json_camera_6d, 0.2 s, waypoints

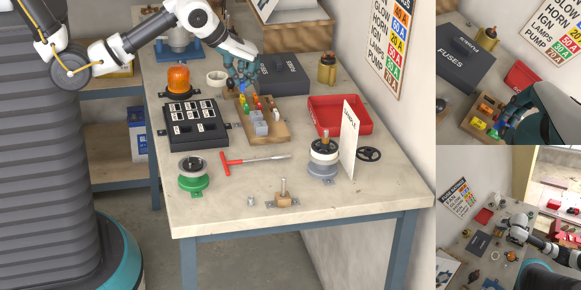R 57 -155 1638, 4 82 58, 98 -14 13, 2, tips 15 38 123, 24 55 126, 6 55 125, -10 42 56, -22 42 51. Base. Camera 895, -1 -83 -56
{"arm": {"position": [0.057, -0.155, 1.638], "rotation": [-0.189, -0.560, 0.807, 0.981, -0.145, 0.129], "gripper": 0.002, "thumb": [0.015, 0.038, 0.123], "index": [0.024, 0.055, 0.126], "middle": [0.006, 0.055, 0.125], "ring": [-0.010, 0.042, 0.056], "little": [-0.022, 0.042, 0.051]}, "base": [0.000, 0.000, 0.000]}

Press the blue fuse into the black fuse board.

{"arm": {"position": [0.010, -0.138, 1.615], "rotation": [-0.189, -0.569, 0.801, 0.980, -0.165, 0.114], "gripper": 0.000, "thumb": [0.024, 0.087, 0.088], "index": [0.017, 0.026, 0.109], "middle": [0.004, 0.031, 0.108], "ring": [-0.011, 0.042, 0.056], "little": [-0.022, 0.042, 0.051]}, "base": [0.000, 0.000, 0.000]}
